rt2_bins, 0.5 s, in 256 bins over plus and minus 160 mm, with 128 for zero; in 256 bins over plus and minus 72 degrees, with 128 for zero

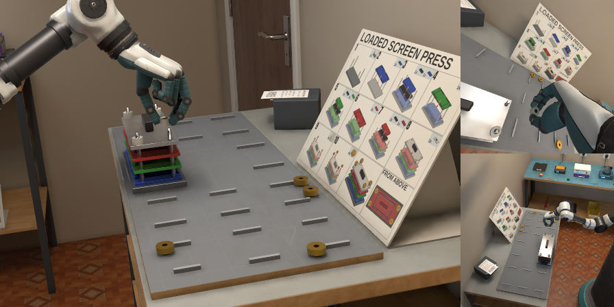R 598 -336 1026, 0 0 -100, 85 -53 0, 13, tips 15 32 124, 24 59 125, 6 60 125, -10 43 56, -22 42 51. Base. Camera 92 -1352 1327, 50 80 -32, 83 -55 -7

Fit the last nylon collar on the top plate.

0 151 164 128 128 128 147 255 128 128 128 128 128 128 128 128 128 128 128 128 128 128 128 128 128 128
